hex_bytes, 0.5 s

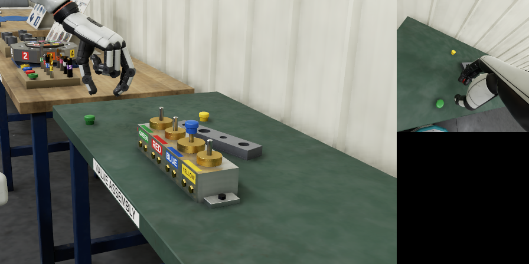R -226 318 1325, 3 100 -1, 100 -3 -4, 43, tips 21 34 176, 34 98 178, 9 99 178, -14 57 94, -30 55 85. Base. Camera 1275, 1 31 95, 100 -3 0

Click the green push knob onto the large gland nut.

91A5B1A3A8037FF816AF2800800800800800800800800800800800800800800800800800800
